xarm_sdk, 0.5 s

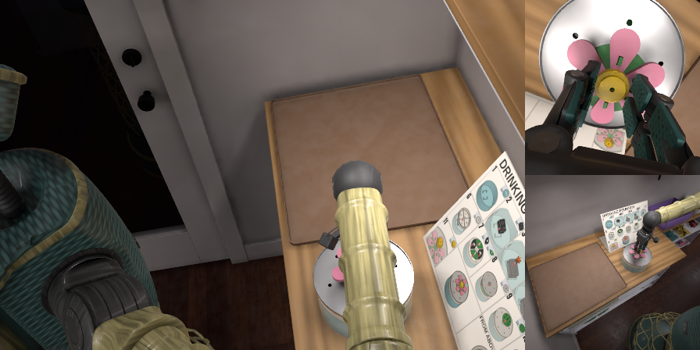R 521 -373 164, 1 1 -100, 43 90 1, 39. Base. Camera 90 -832 1142, 33 59 -74, 76 -63 -16
arm.set_servo_cartesian([520.8, -373.1, 164.4, 179.6, 0.1, 154.5])
arm.set_gripper_position(296)
base.move(0.0, 0.0, 0.0)

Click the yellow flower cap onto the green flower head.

arm.set_servo_cartesian([515.7, -373.8, 211.9, 179.8, -0.3, 154.5])
arm.set_gripper_position(532)
